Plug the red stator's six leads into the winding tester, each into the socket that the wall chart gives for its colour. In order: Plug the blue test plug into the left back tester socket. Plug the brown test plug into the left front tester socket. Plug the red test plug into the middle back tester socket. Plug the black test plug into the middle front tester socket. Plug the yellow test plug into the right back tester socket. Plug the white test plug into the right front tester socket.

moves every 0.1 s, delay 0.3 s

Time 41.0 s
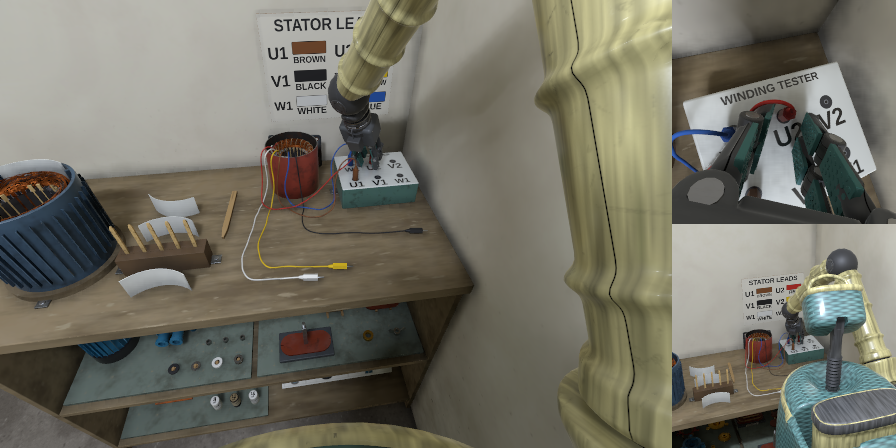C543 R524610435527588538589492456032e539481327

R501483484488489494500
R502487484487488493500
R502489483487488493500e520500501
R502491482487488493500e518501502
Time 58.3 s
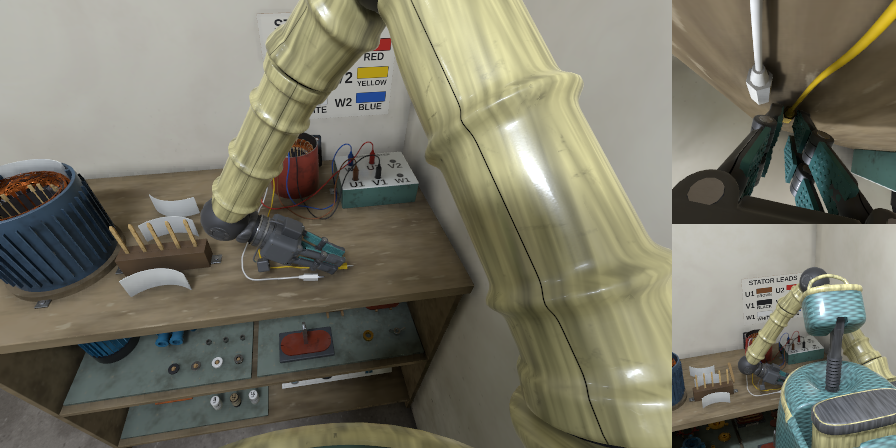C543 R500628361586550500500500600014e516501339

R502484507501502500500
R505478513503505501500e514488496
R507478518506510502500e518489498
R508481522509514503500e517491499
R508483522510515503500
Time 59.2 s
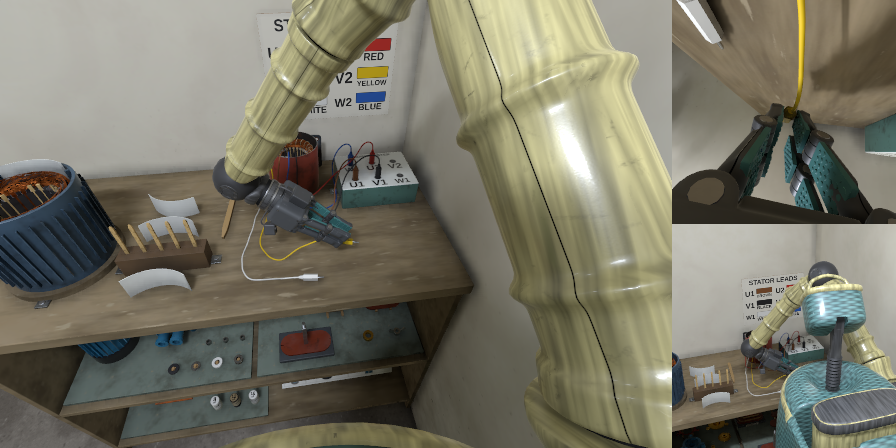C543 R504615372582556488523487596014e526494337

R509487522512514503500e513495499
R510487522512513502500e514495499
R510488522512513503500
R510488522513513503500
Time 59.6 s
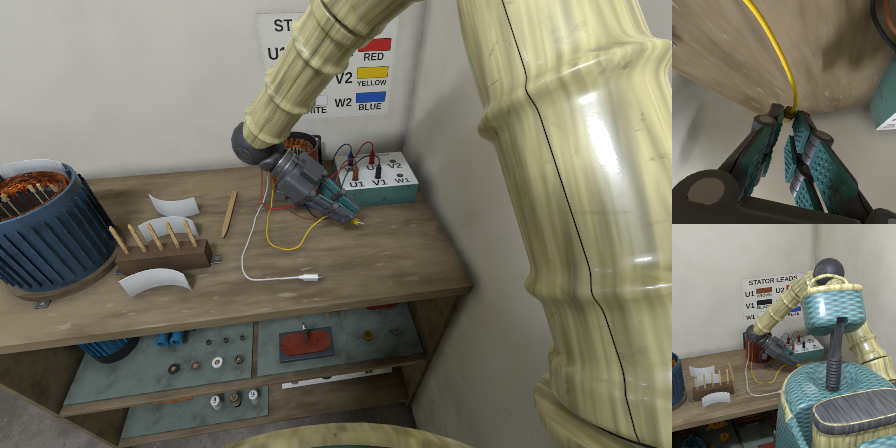C543 R508610382576562480545472585014e531492336

R510488522513513503500
R510488522514513503500
R511489522514513503500
R510489521514512503500
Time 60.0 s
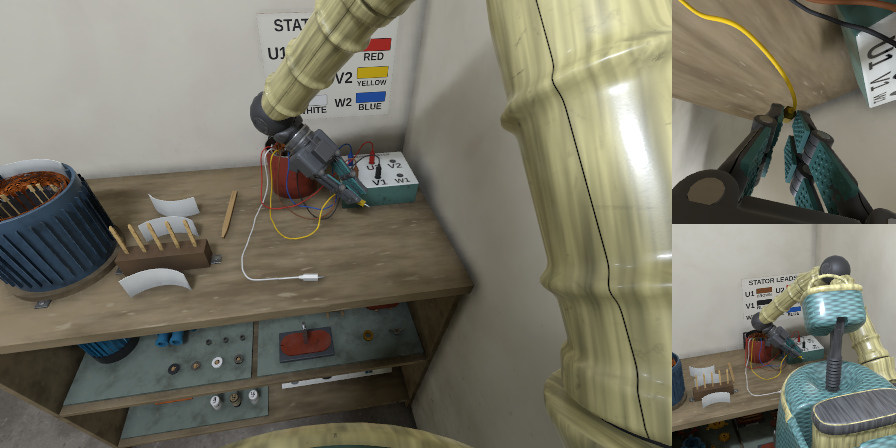C543 R513604393568570478564459565014e536489335

R510490520514511503500
R510490520514511504500e512493495
R511490520515511504500e513493495
R511491520515511504500
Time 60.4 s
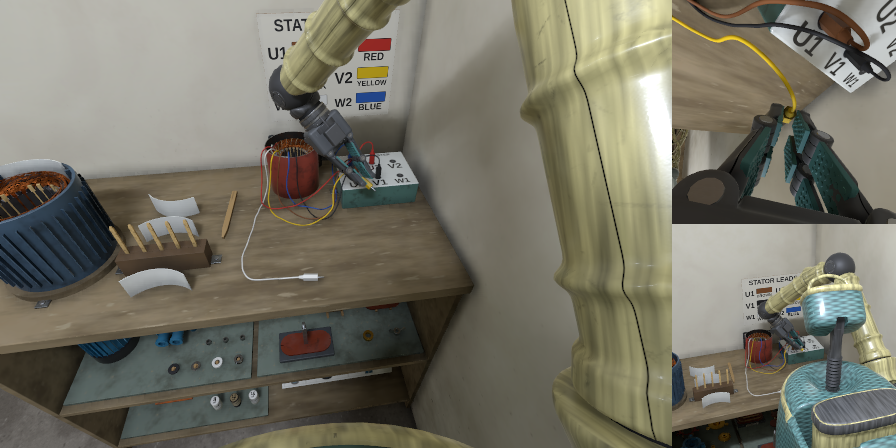C543 R517599401561577481575452545014e539486332

R510492519515511504500
R510492519515511504500
R511492519515510505500
R511493519515510505500
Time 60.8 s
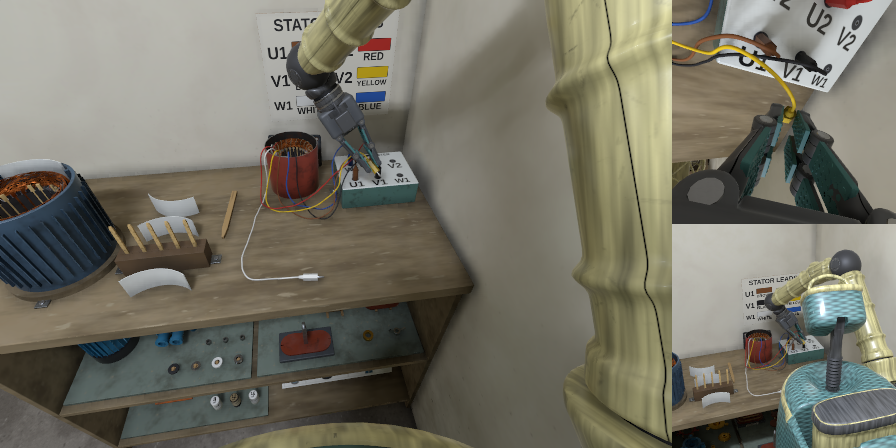C543 R522595410554584488584449521014e544483330

R510494519515510506500
R510494519516509506500
R511495518516509506500e508492492
R511497517515509506500e507494493
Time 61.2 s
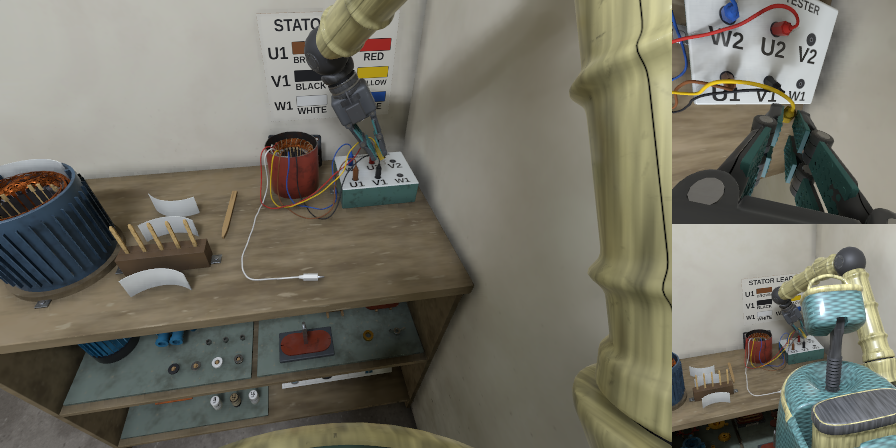C543 R527592419545589501589455493014e546479327

R511498518515509506500e505494493
R510499518516509507500
R510500517516508507500
R510503516515508508500
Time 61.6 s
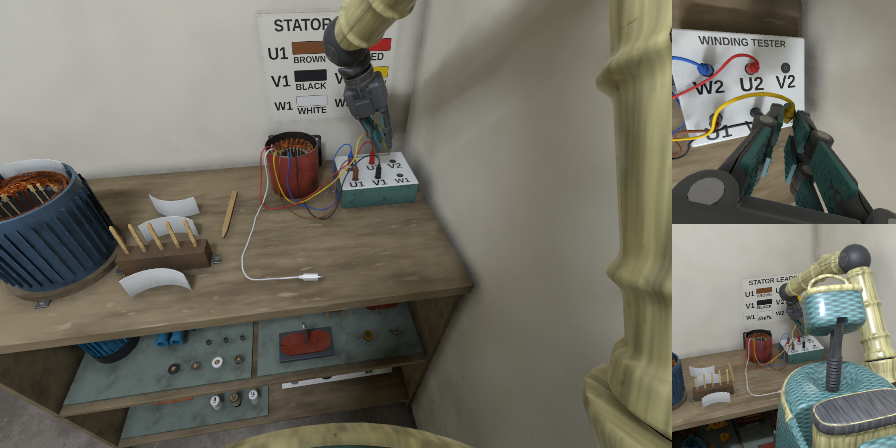C543 R532591427538591516590467472014e549476323

R510506516514508508500
R509509514514507508500
R506512511512506507500
R504515506509504505500
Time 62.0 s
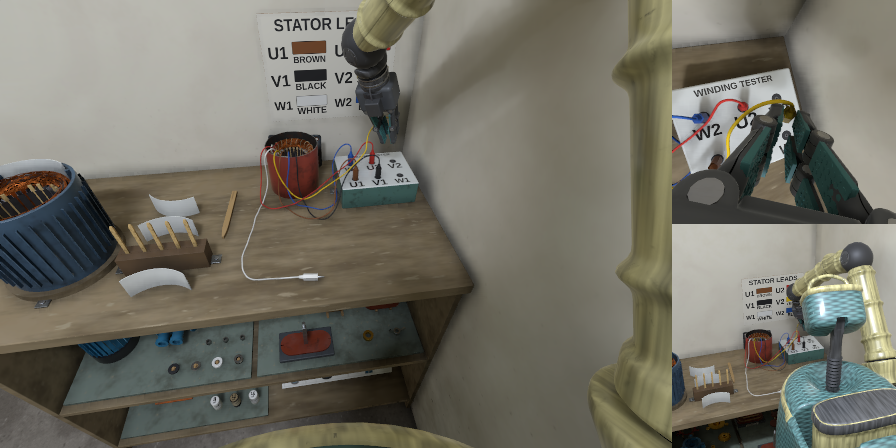C543 R536592434532590530589484457014e549475321

R503514503505503503500e492503503
Re498501502
hold
hold
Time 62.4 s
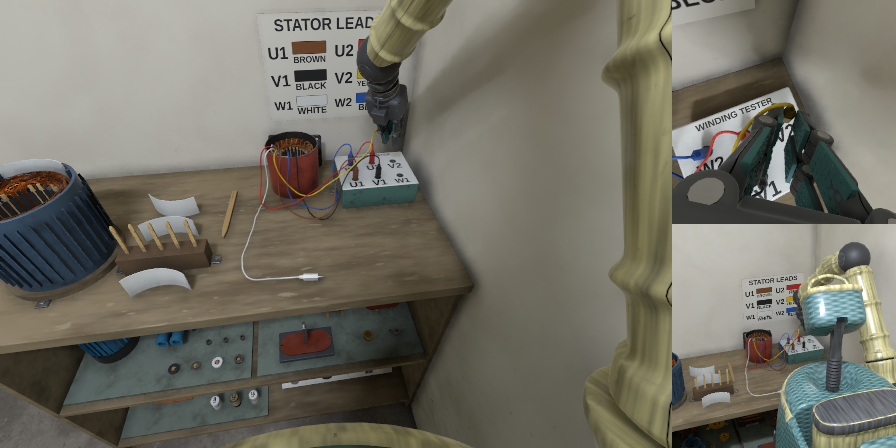C543 R539597438526587542586499448014e545475321

hold
R500507499502500501500
R500514498503500503500
R500516498503500503500
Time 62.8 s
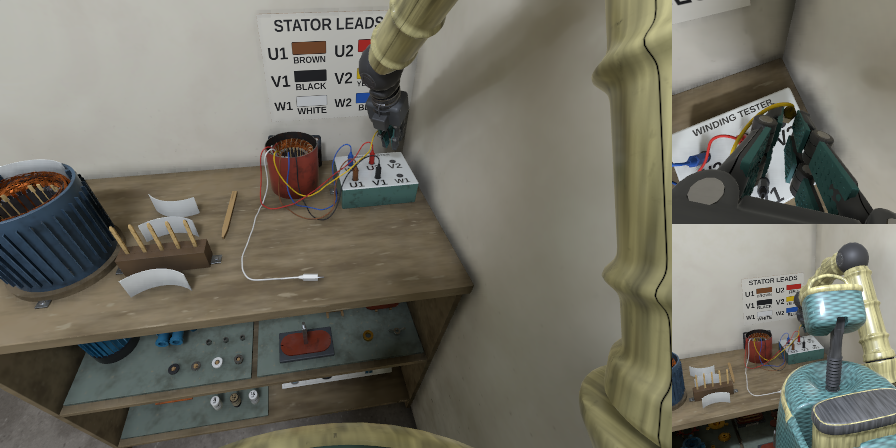C543 R539598438526587542585500448014e545475322

R500515499502500502500
R500512499501500501500
R499509500
R499507500
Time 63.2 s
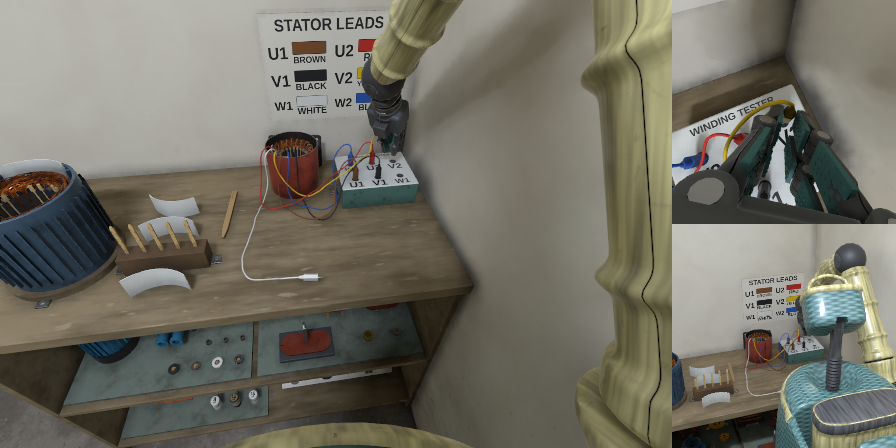C543 R539604438523586546585505448014e542477323

R500507500
R500507500
R500508499e499504504
R500511499
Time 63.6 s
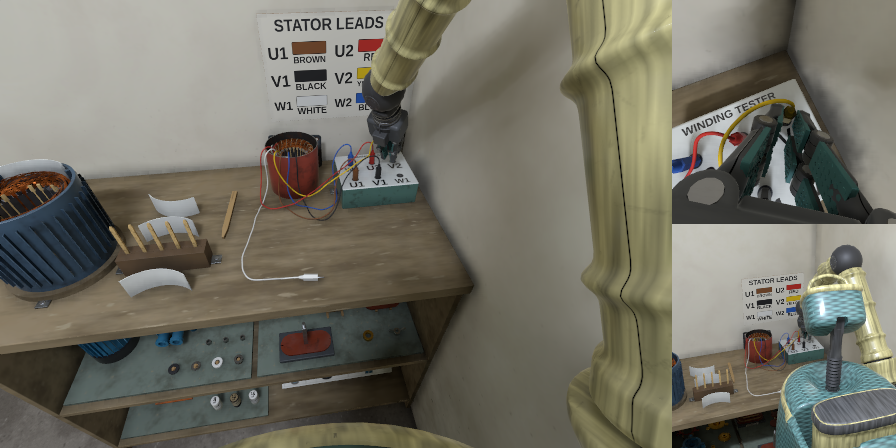C543 R539608438523586546585506448014e540478324

R500513500
R500513500
R500516500
R500516500
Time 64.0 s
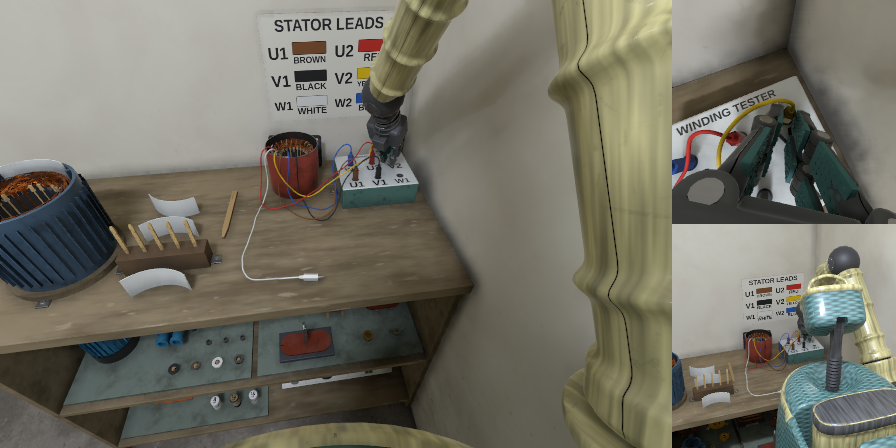C543 R539610438523585547585506448014e537479325

R500511500
R500506500
R500501500
hold
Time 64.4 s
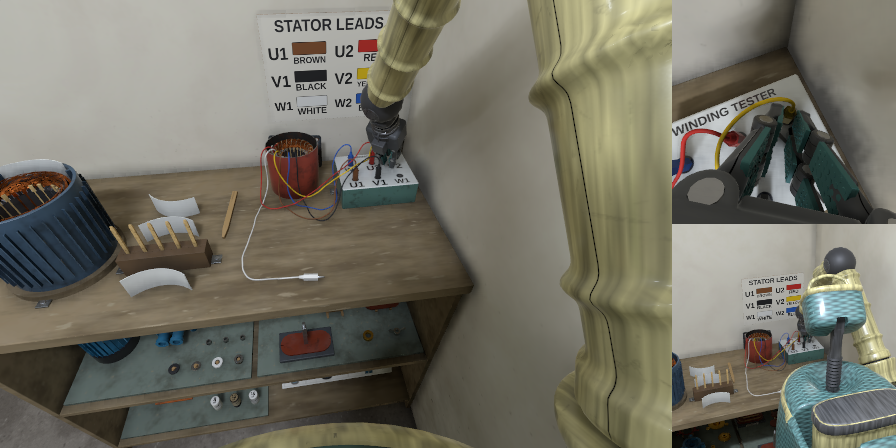C543 R539612438524584548585506448014e535480326

R500501500
R500501500
hold
R500501500500500500518
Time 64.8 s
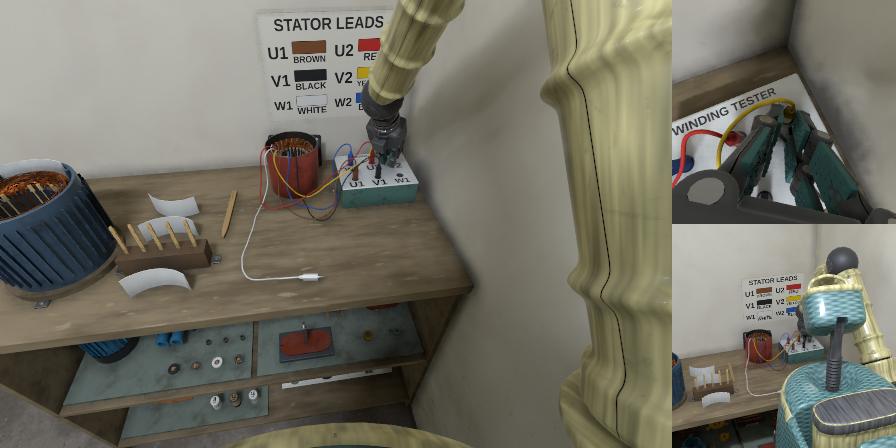C543 R539611438523586546585506448014e538480325

hold
hold
hold
R500497499
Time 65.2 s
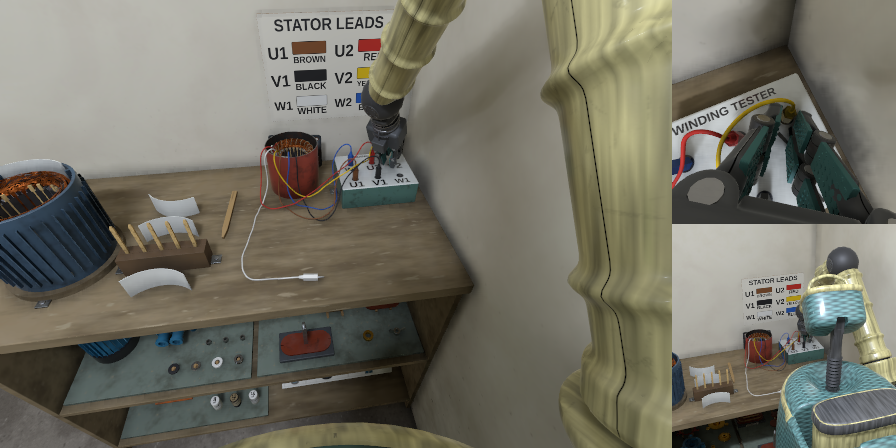C543 R539612438523586546585505448032e537480325

R497489495
R494478489499499500500
R488469481497497499500e515481479
R484466475495495497500e518479476
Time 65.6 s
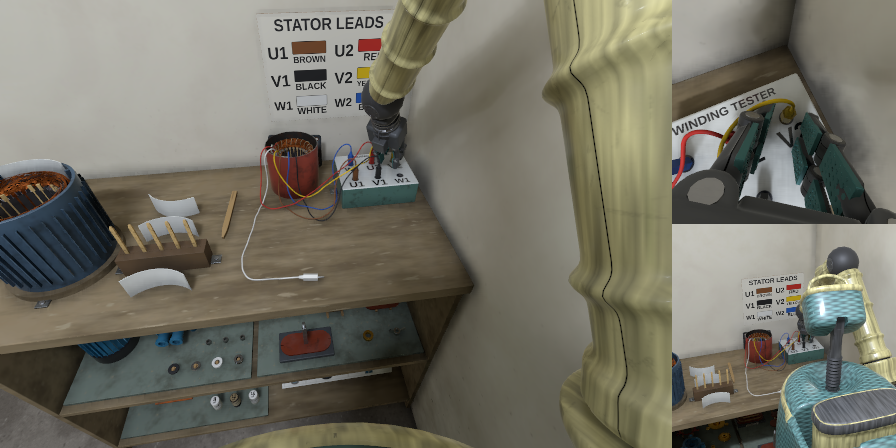C543 R538610437523586546585506448032e538478324

R483472475492491494500
R484479476489488492500
R485484477487488492500
R484486477487488492500
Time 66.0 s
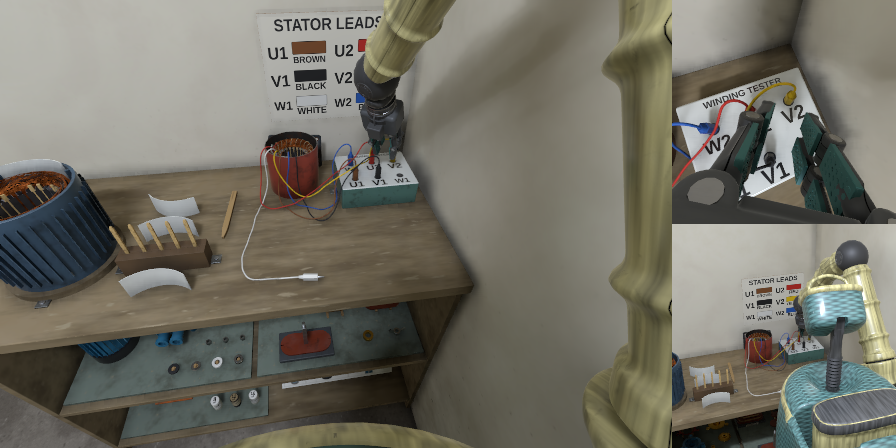C543 R532597428524588542589498455032e544470315

R483488476487487492500
R482490475487487491500
R483492476487487491500e503500500
R482493476487487491500e502501501
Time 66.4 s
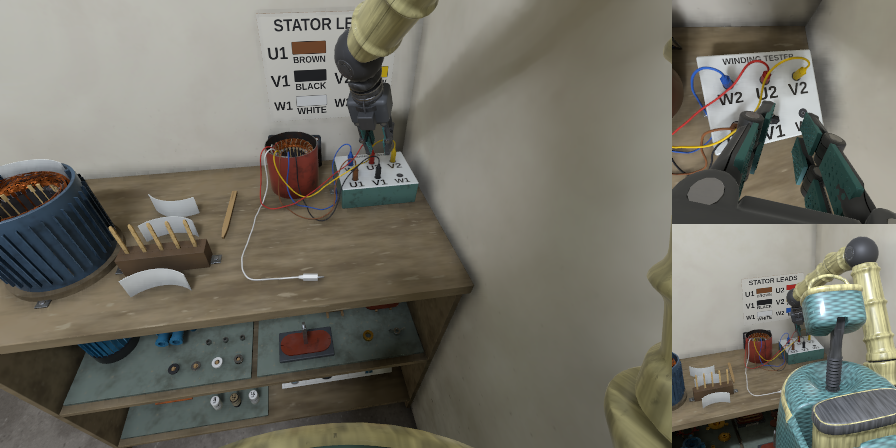C543 R526590417528591531594480474032e550468312

R482494476487487492500
R482495477488488492500
R481496477488488492500
R481498476487487491500
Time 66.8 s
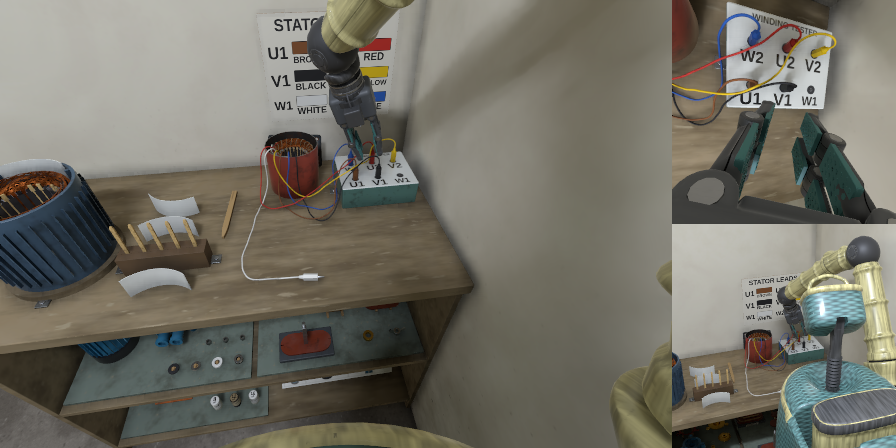C543 R518587407535592520594465497032e550467311

R482499477487487491500
R482500477488488492500e490504505
R482500477488488492500
R481501477487487492500
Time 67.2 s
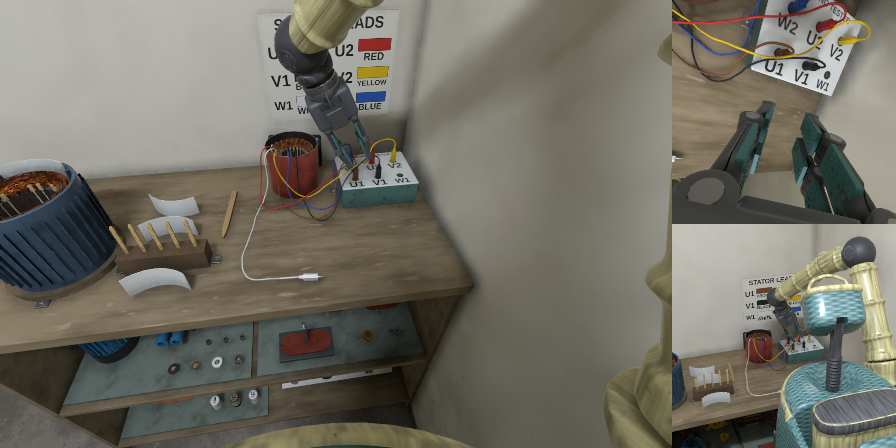C543 R509586395545589510585454525032e545468312

R481503478487488492500
R481504478488488492500
R482504478488487492500
R482504478488487491500e482508506
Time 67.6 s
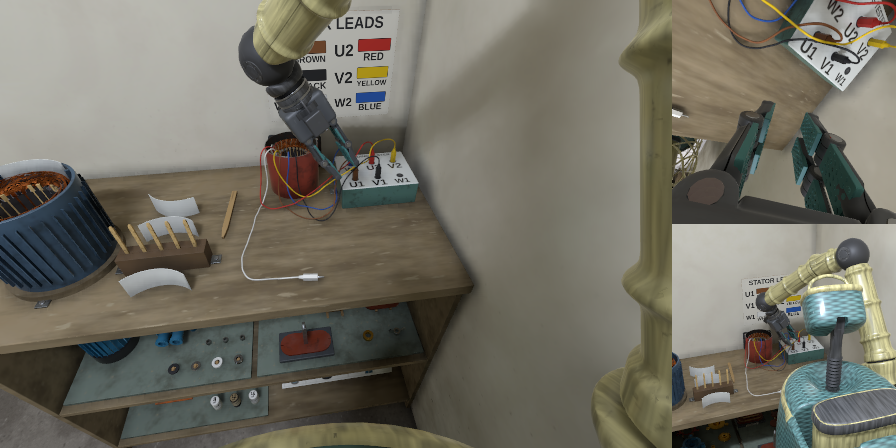C543 R502586387553585504574452546032e540470313

R482506479488488491500
R481508479488488492500
R482508478488488492500
R482509478488488492500
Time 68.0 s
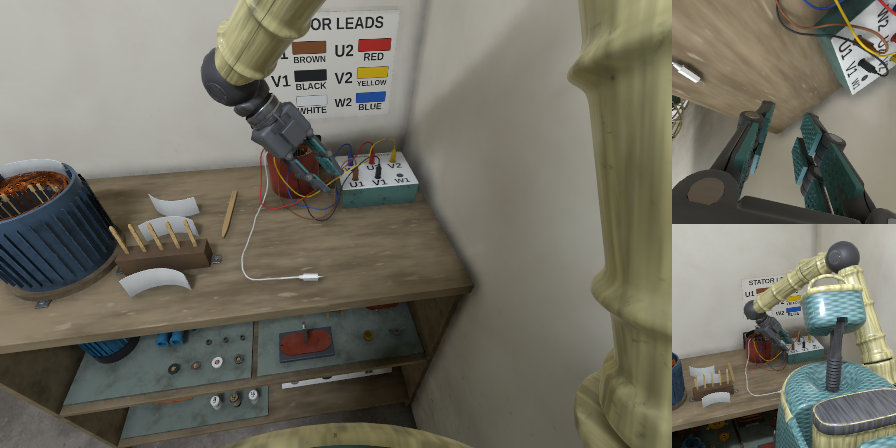C543 R494589377563577500557453567032e531473315

R483511479488488492500
R483513480488487492500e479513508
R484514480488487492500e480515509
R486515480488488491500
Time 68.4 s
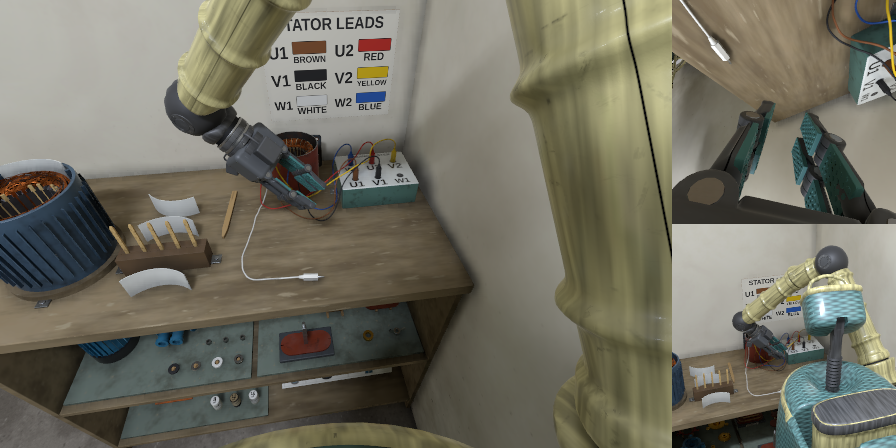C543 R487593368572569500538461584032e522477317

R487517481488488492500
R488520482488488492500
R490523483488488492500
R493525485488487492500e480521511
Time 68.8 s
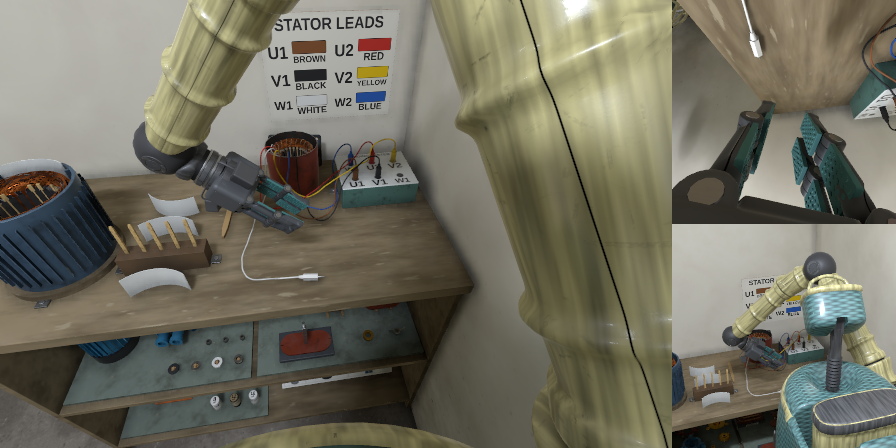C543 R480599360580560503516474595032e512483320

R498526489488488492500e488524518
R502527492490489493500e500529529
R506525496492492495500e503526526
R508521499495495497500e500517515
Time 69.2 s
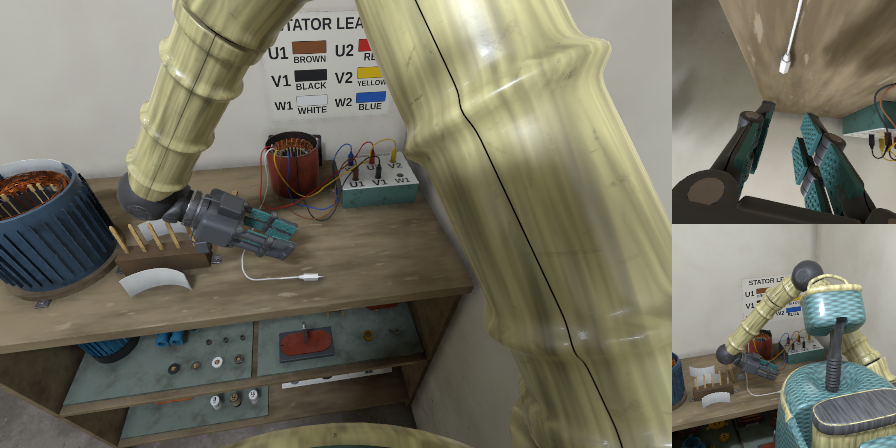C543 R477610354586550508496491600032e504492325

R505511499498497498500
hold
hold
hold
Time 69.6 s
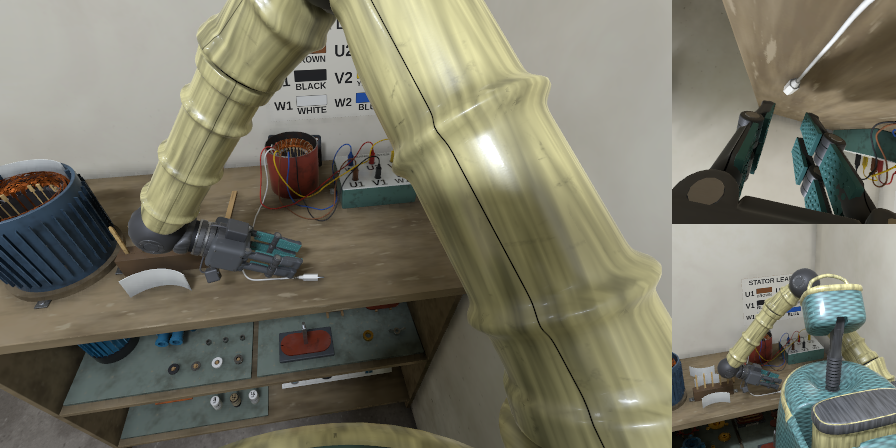C543 R479619352588546512486500599032e504501333

R500500500
R502504501
R507511501
R510515502
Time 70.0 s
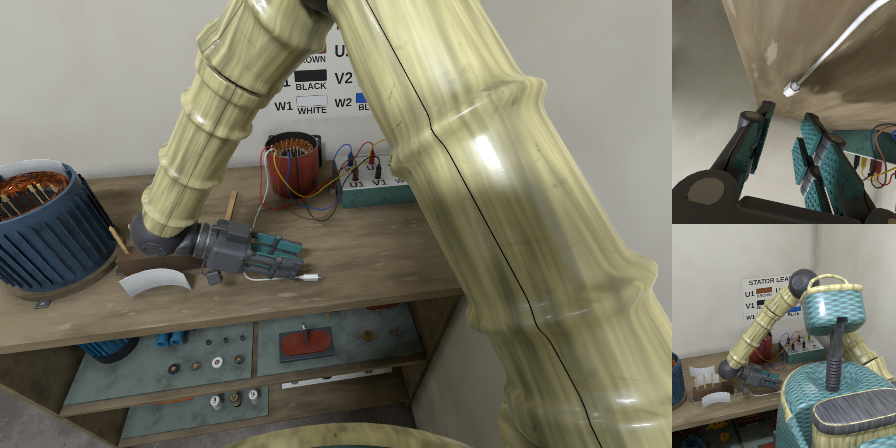C543 R479619353588546512486500599032e504501333

R510517502
R509515501e502509508
R506512500
R503508500
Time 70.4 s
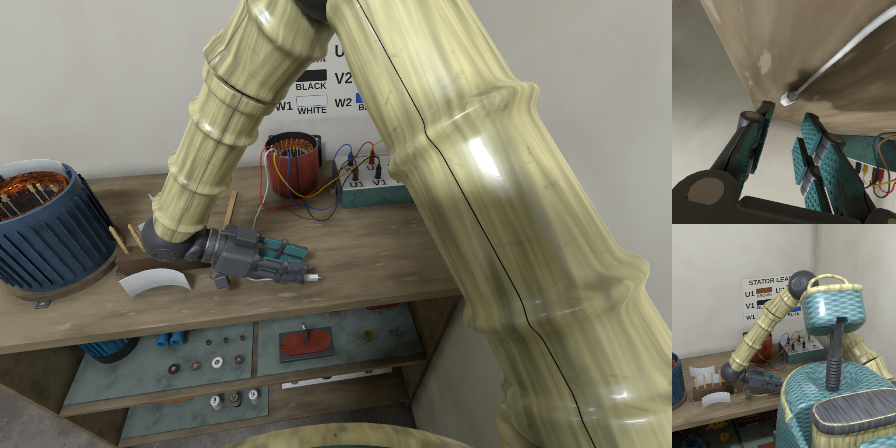C543 R483624353588546512486500599032e504503334

hold
hold
hold
hold
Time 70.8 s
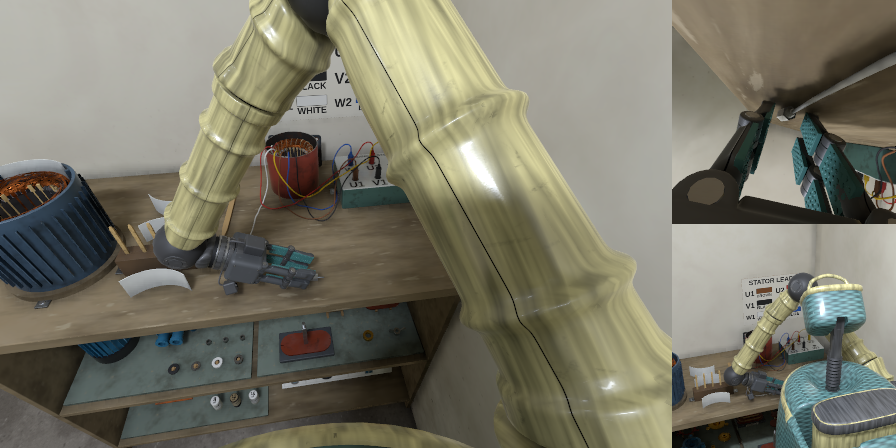C543 R485628353588545512486500599032e504505336

R500500500499500500468
hold
R500500500500500500500
hold
hold
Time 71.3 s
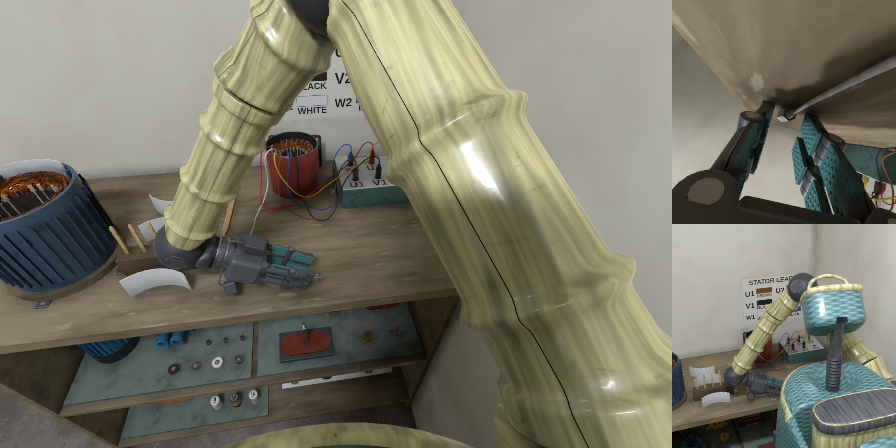C543 R485628353588546512486501599013e504506336

hold
R501493501500501500500
R502482503500503501500
R503475506500507502500
R504474510501513502500e521489502
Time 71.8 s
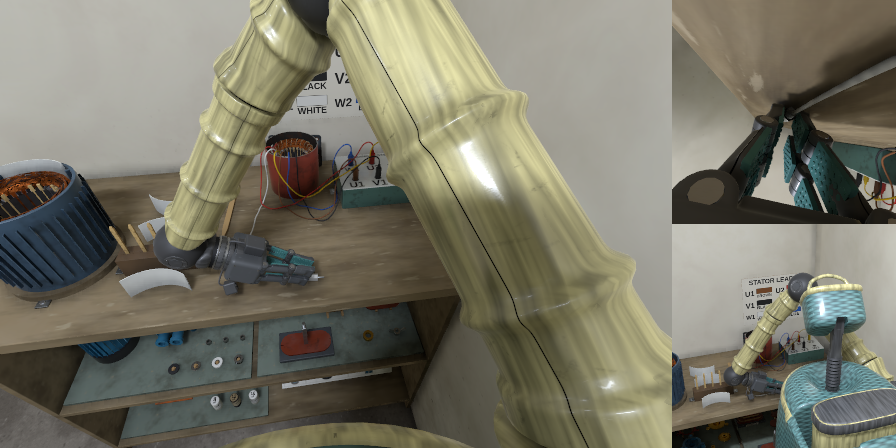C543 R485628353588546512486500599012e505505336

R505478514501517502500e523494506
R507480517502518503500e522496506
R508481517502518502500e521496505
R509482517503519502500e519497505
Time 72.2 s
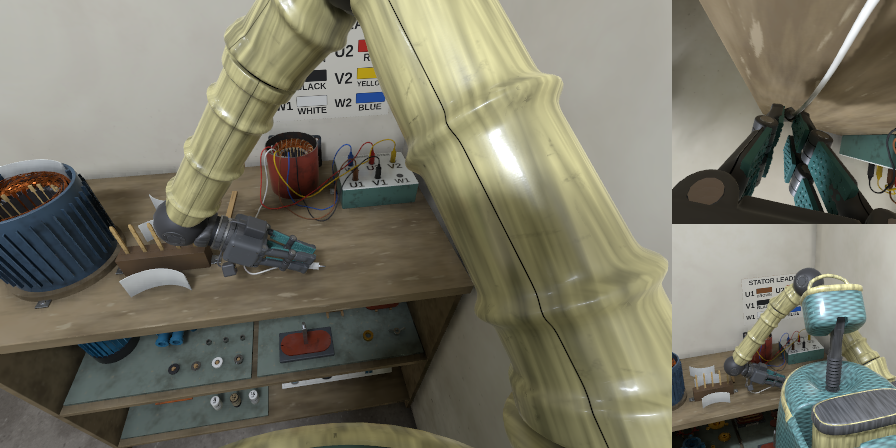C543 R486618357588548500500499600012e513500337

R511484518504519501500e518497505
R512484520505518500500e517497504
R513484520505518500500
R513486520506518500500
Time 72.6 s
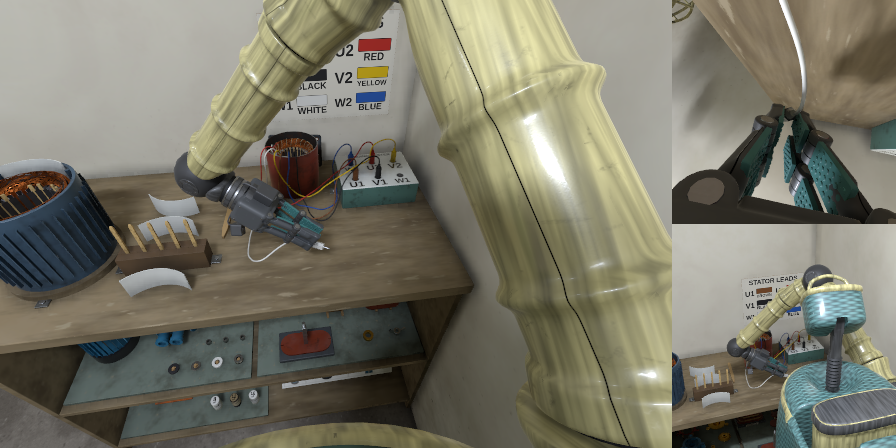C543 R490610364582552478528496596012e522498339

R514487521507518500500
R515487521507517499500
R515487521508517498500
R515488521509516498500e514498501
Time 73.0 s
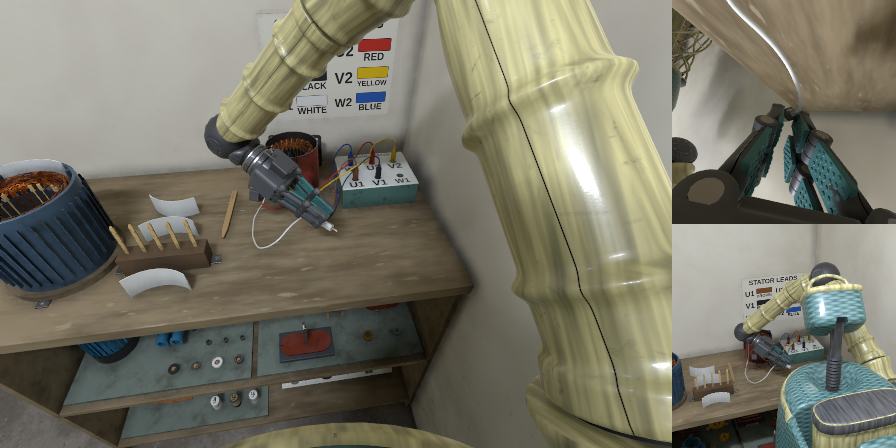C543 R495603373573555461553489584012e529497340

R516489521509516498500
R517490521510516498500
R517490521511515498500
R516490520512514497500
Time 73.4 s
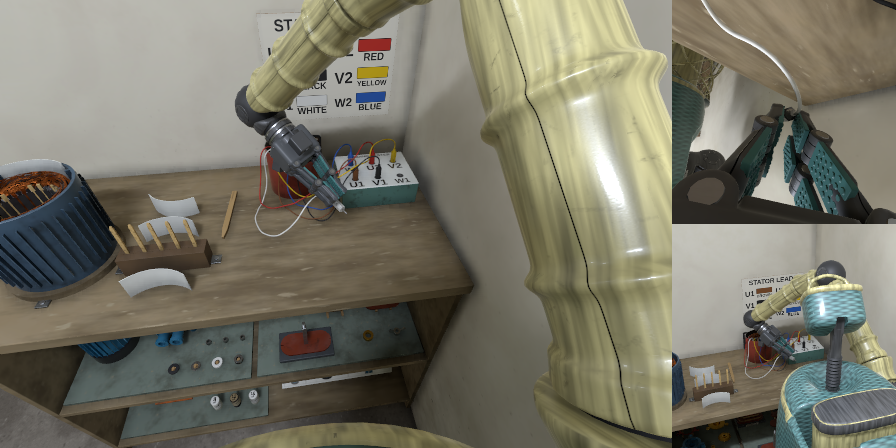C543 R502598382563559450572478566012e535496340

R516490520513514497500
R516491519513513498500
R517492519514513498500
R517493519515512497500
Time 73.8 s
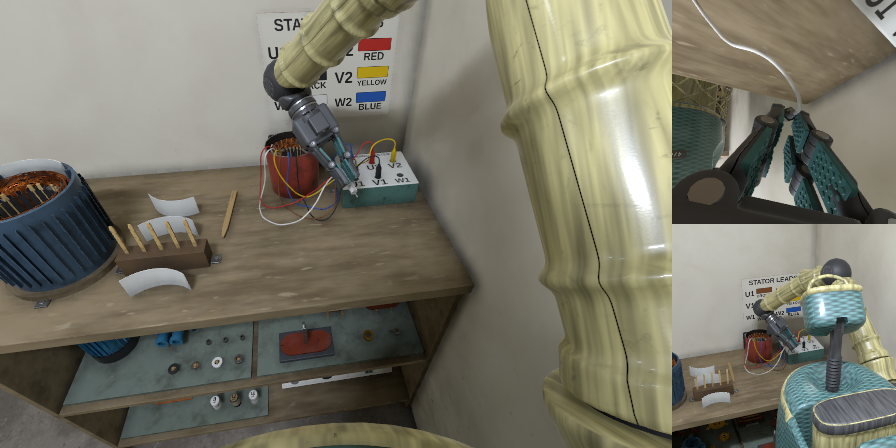C543 R509593391553566447584466543012e538493338

R516493518515511497500
R515493517516511498500e509488491
R515494517517510499500
R515495516517509499500
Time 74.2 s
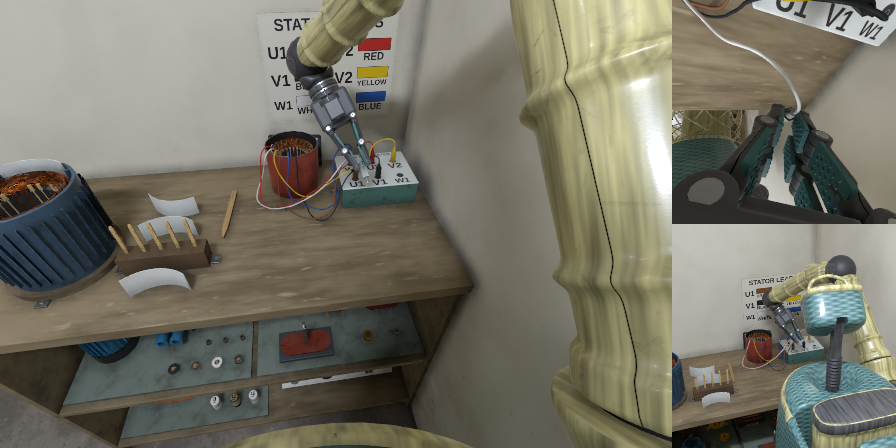C543 R517590400546575453588457517012e541489335

R515496515517509499500
R514497514517508500500
R514498514518507501500
R514499513518506501500
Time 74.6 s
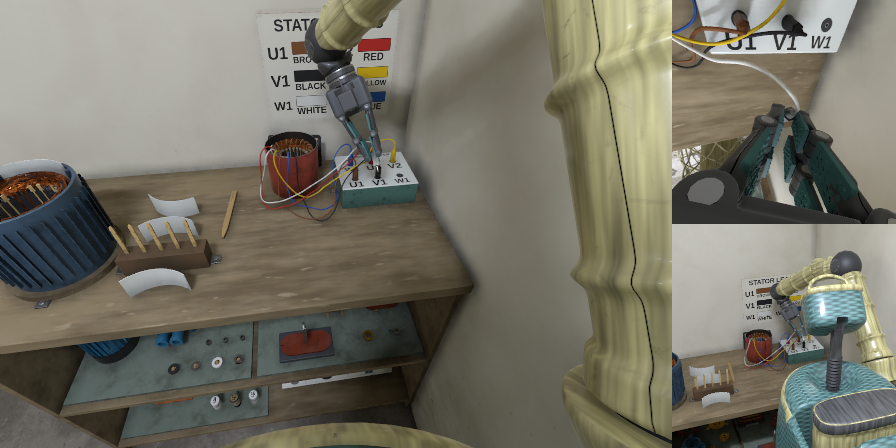C543 R523588407541584466588454493012e544483330

R514499512518506501500
R513501511519506502500e507485483
R514502511519505503500e507485482
R514504510519504504500e504486482
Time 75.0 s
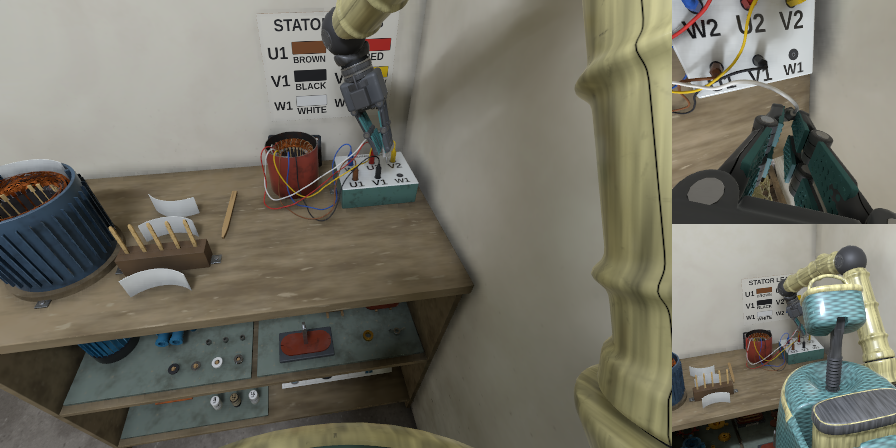C543 R530588413538591484587459472012e546477323

R512506509518503504500
R512508508518503504500
R511510506518503505500
R511512505517502506500
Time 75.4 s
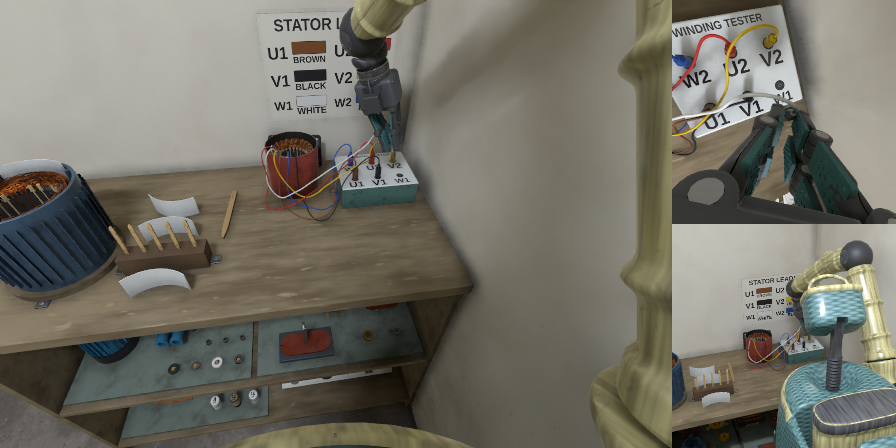C543 R536589418533594508586474456012e547471316

R508515503515501505500
R506516502511501504500
R502512500507500502500
R501506499
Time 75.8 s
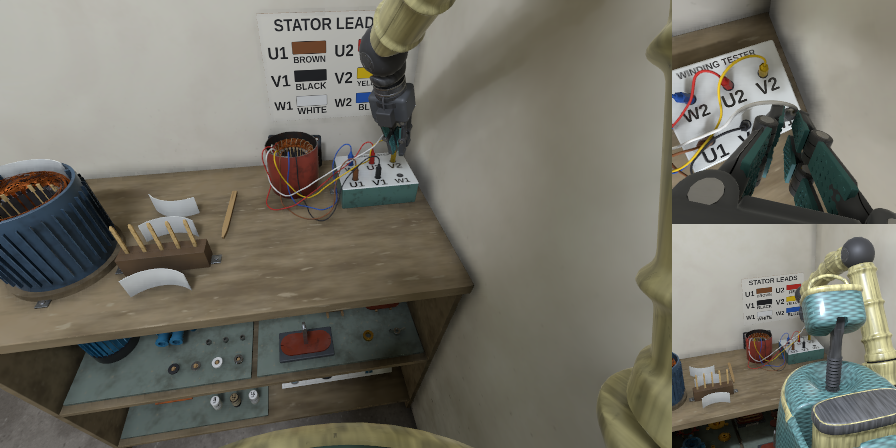C543 R541594421526592531585493448012e544468311

hold
hold
hold
R499506500498500497500
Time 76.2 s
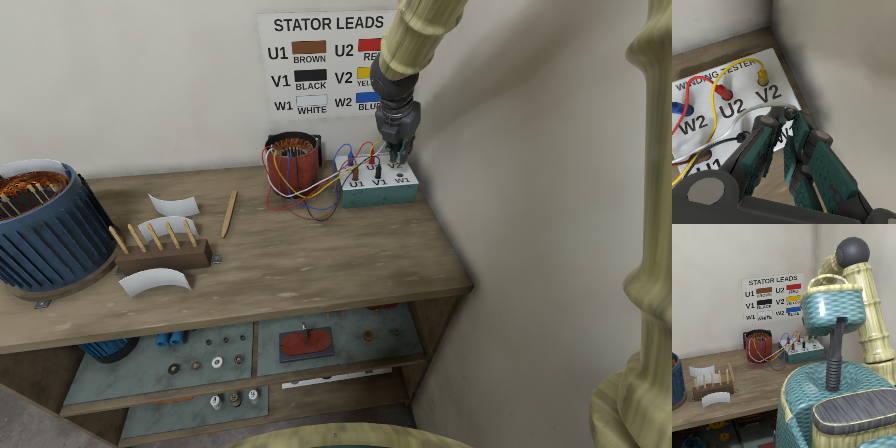C543 R542598421524589539585500448012e540468310

R499511500497500494500
R498515501496500492500e480511511
R498515500496500492500
R500513500
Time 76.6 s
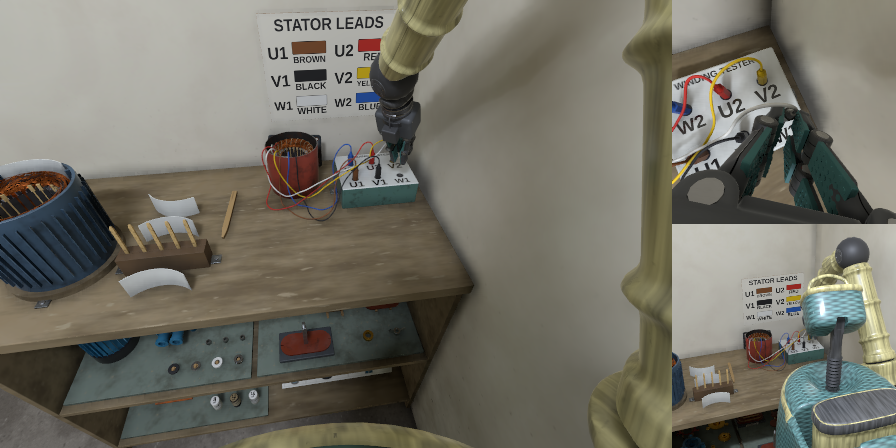C543 R542600421526589537585497448012e537469312

R500511500
R500509499
R500508499
R499508500
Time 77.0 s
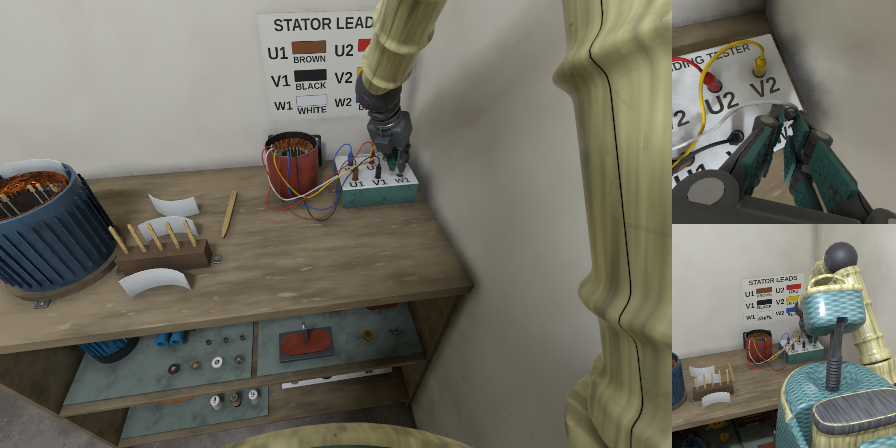C543 R542606421534588533584487448012e531473316

R500509500
R500511499
R500513500
R501514499
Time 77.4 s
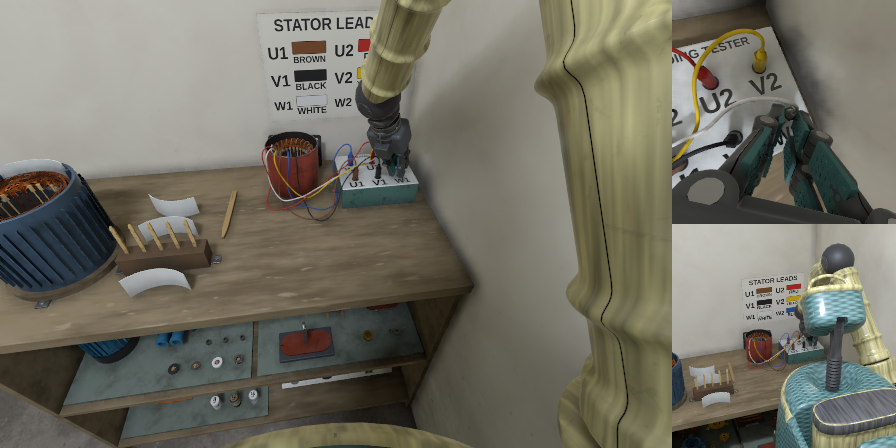C543 R541609421534588534584487448012e529475317

R501516499
R501517499
R501515500
R502509500
